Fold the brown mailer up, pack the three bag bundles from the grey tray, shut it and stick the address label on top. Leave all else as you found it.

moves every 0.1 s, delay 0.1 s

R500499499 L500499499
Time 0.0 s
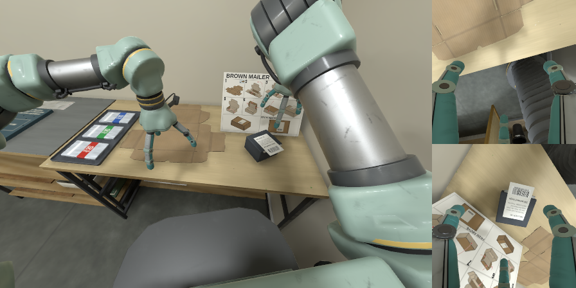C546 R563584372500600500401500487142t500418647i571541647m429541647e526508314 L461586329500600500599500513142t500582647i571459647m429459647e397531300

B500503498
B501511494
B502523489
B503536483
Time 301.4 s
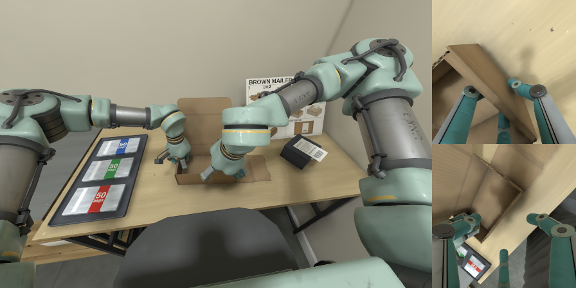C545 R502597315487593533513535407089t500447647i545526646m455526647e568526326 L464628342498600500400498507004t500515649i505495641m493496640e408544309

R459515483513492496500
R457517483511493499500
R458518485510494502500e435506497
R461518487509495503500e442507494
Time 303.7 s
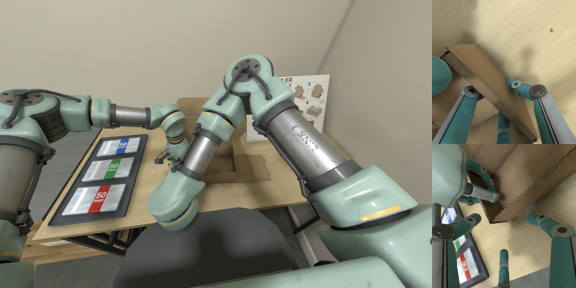C545 R466618314478577560527564428089t500447647i546526646m454526647e518535322 L464628342498600500400498507004t500515649i505495641m493496640e408544309

hold
hold
R503502502500499501500
R505505505500497501500
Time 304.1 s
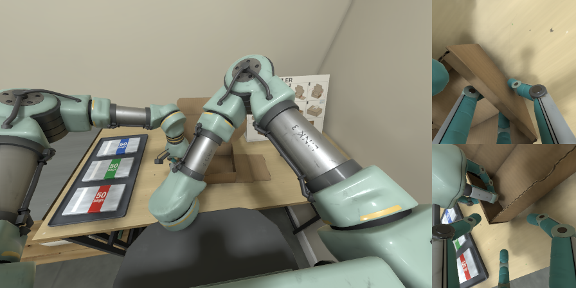C545 R467618314477576560527564429089t500447647i546526646m454526647e519535323 L464628342498600500400498507004t500515649i505495641m493496640e408544309

R505508506
R503508505
R501508502
R501507500e497502499 L501499499
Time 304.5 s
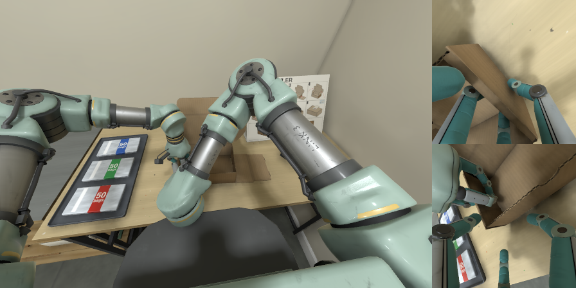C545 R468621316475576560529564429089t500447647i546526646m454526647e521538324 L464628342498600500400498507004t500515649i505495641m493496640e408544309

R501506499e496499498 L501500499
R501505498e496497498 L501501499i489509491
R502506498e496500498
R502506498 Li489509492
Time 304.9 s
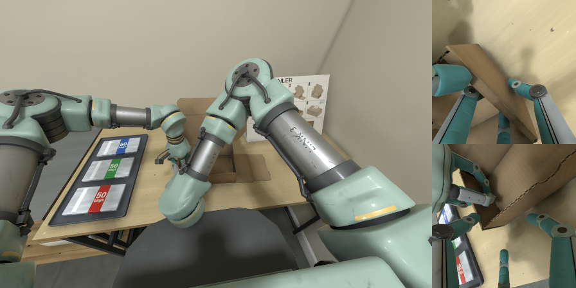C545 R468623316475576560528565430092t500444646i546526646m454526647e518536323 L464629343498600500400498507004t500515649i504495641m493496640e408545309

Rt500504500
Rt500506501 Li490510490
Rt500507501
Rt500509501
Rt500510501
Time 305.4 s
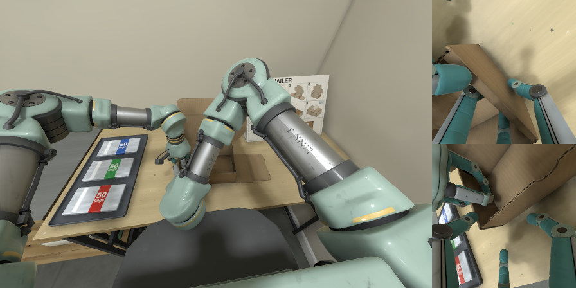C545 R468624316475575561528566430093t500442646i546526646m454526647e517536323 L464629343498600500400498507004t500515649i504495641m493496640e408545309

Rt500510500
R502504499t500511500e502502501
R502507498t500512500e498501499
R502508497e498501499
R503509497t500513500e498502499
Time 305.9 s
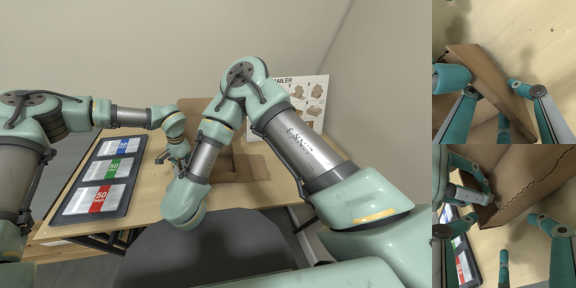C545 R468624316474575561527567431093t500442646i546526646m454526647e516535322 L464629343498600500400498507004t500515648i504495641m493496640e408545310

Rt500515500
Rt500518500
Rt500520500
Rt500521500
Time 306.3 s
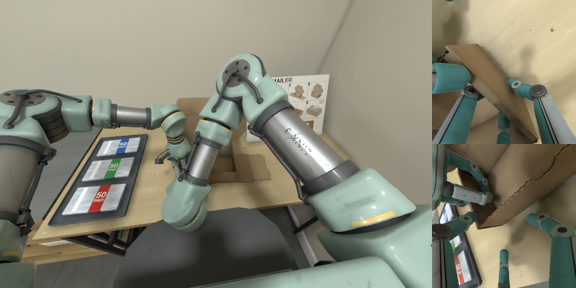C545 R468624316474574562527567431094t500440646i546526646m454526647e514534321 L464629343498600500400498507004t500515648i504495641m493496640e408545310

Rt500522500
R502507498t500523500
R502508498t500524500
R502510497t500525499e501505502
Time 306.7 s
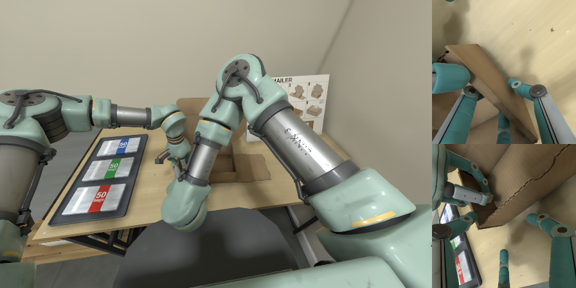C545 R468624316474574562527568431094t500441646i546526646m454526647e514534321 L464629343498600500400498507004t500515648i504495641m493496640e408545310

R502512496t500526499e499505501
R502513496t500528499e499505501
R501511497t500527498
Rt500529498
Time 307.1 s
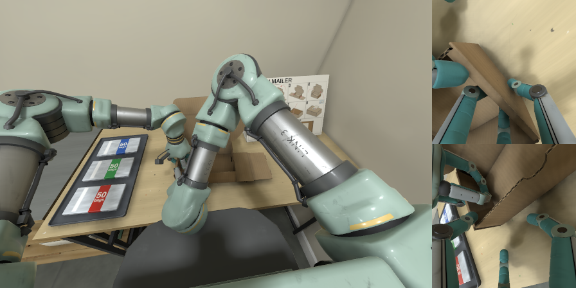C545 R469625315474573563526568432094t500441647i546526646m454527647e512534320 L464629343498600500400498507004t500515648i504495641m493496640e408545310

Rt500531497
Rt500532497
Rt500533496
Rt500534496
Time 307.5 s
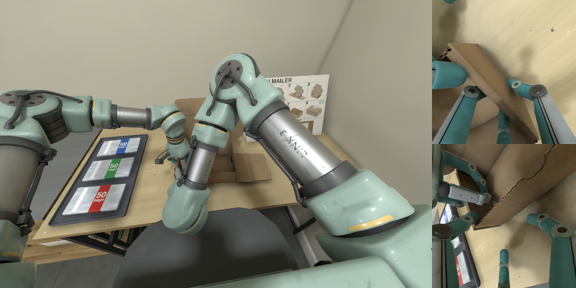C545 R469625315475573564526568432093t500441647i546526646m454527647e511534320 L464629343498600500400498507004t500515648i504495641m493496640e408545310

R499505500t500535496
R499500501t500535495
R499496502t500535495
R500495501t500532494
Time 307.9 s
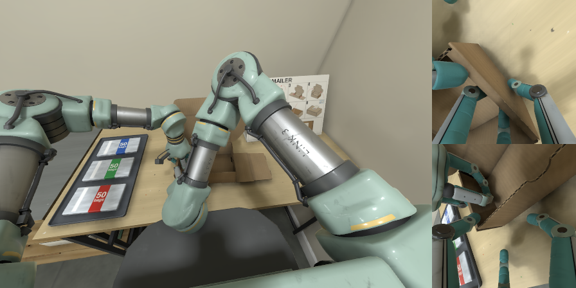C545 R468624316474573563526568432088t500449647i546526646m454527647e513532320 L464629343498600500400498507004t500515648i505495641m493496640e408545309

R500493499
R500492497t500524495
R499492496t500519496
R499494496t500512497
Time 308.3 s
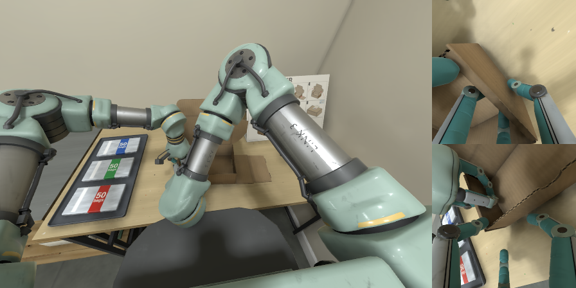C545 R468620316475575561527566430078t500465645i546526646m454527647e516529320 L464629342498600500400498507004t500515648i505494641m493495640e408545309

R499496497t500505499
Rt500498500
Rt500493502
Rt500489502
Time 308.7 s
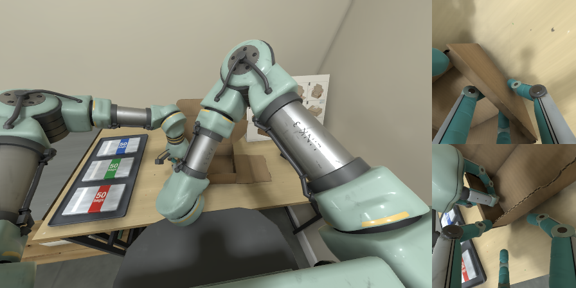C545 R468620316475576560528565429077t500466644i546526646m454527647e517529320 L464629342498600500400498507004t500515648i505494641m493495640e408545309

Rt500484502
Rt500485501
hold
Rt500495500
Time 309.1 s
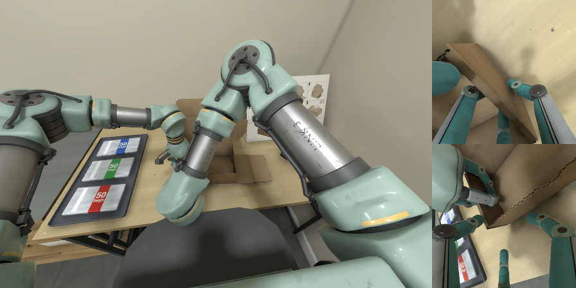C545 R467620316475576560529565429088t500449646i546526646m454527647e517529320 L464629342498600500400498507004t500515648i505494641m493495640e408545309

Rt500498500 Lt500499500i507496500m489495506
Lt500499500i506496499
Lt500499500i507497499m487494506
L501499499t500499500i507498499m488494505
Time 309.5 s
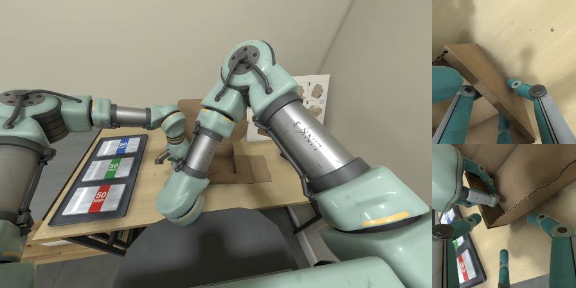C545 R468620316475576560529564429089t500447646i546526646m454527647e517529320 L464629342498600500400498507015t500515649i509491640m484491646e408545309

Li509498500m496498501
Li511497502m501500500
Li511495504
Lt500500499i504497503
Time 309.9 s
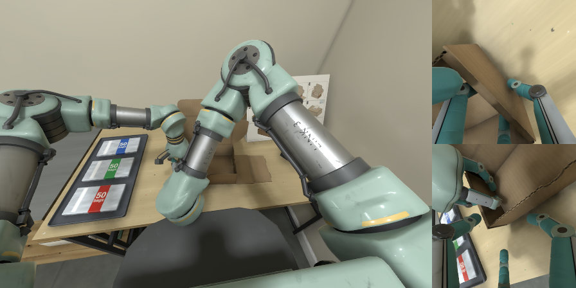C545 R468620316475576560529564429089t500447646i546526646m454527647e517529320 L464629342499600500400499507025t500515649i520487641m480489647e408545309

Li499499501
hold
hold
R506493497 Lt500524500i524488504m475485499
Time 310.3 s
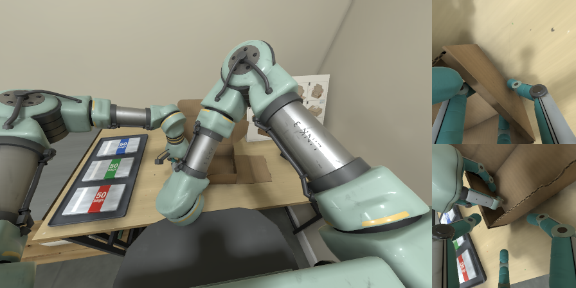C545 R468620316475576560529564429089t500447646i546526646m454527647e517529320 L464629342499600500400499507025t500516648i520486642m481489647e408545309

R511485494 Lt500536499i526488504m473485499
R519476491e514478498 Lm477487499
R525470490498502499500 Lt500518498
R536465493493505498500
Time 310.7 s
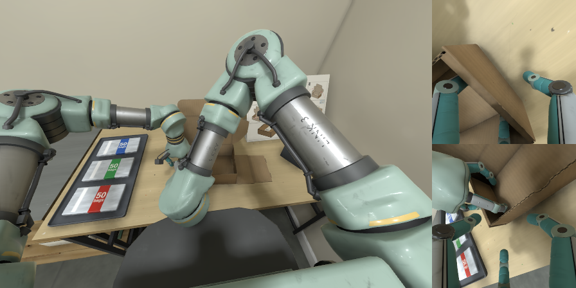C545 R473613313476577559528564429089t500447646i546526646m454527647e520523319 L464629342499600500400499507085t500550647i544475646m456475647e408545309

R545462498487508496500 Li501499500
R552462504484511496500 L502499499
R554465506482514496500e585479503 L504499498500499500500
R551472509483517498500 L504498498
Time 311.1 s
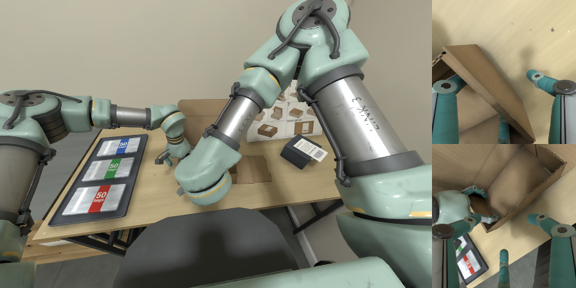C545 R489601314486587548522550416089t500447646i546527646m454527647e545514321 L464629342499600500400499506088t500552647i545474646m455474646e408545309

R547479512484521501500 L504498497
R544488516486525504500 L504498497500499500500
R543494519488528506500 L504499497500498500500
R542498521489530508500 L504499498
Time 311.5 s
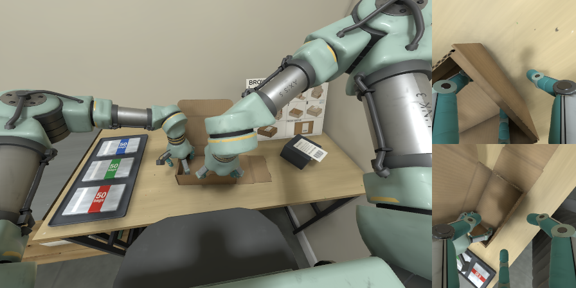C545 R505596318494594534495534406089t500447646i546527646m454527647e570514320 L465629342499600500400499505088t500552647i545474646m455474646e409545309

R541499522490531508500 L504498498
R541499522489532508500 L504498498500499500500
R541499522489532508500e553520485 L503498497
R541501522489532508500e551518482 L503498497500498499500
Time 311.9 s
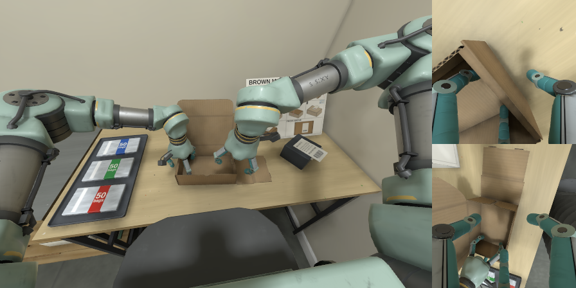C545 R520596326495597523457519412089t500447646i546527646m454527647e590522317 L466629341499600500400499503088t500552647i545474646m455474646e409545310

R539502521490533508500e546519482 L503498497
R535505520490533508500e537522485 L503498497500498499500
R531508517490533508500e531523487 L503499497
R526511515489531508500 L503499497
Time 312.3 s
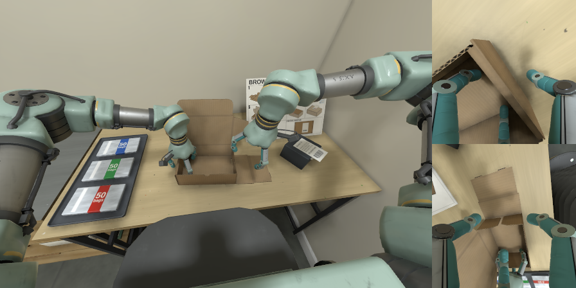C545 R532598333492599513425503434089t500447646i546527646m454527647e605529310 L467628341500600500400500501088t500552647i545474646m455474646e409545310

R522513513490531507500 L503499498501499500500
R519515512490531507500 L503498498501498500500
R518517511490531507500 L503498498
R517518511489531507500 L503498497
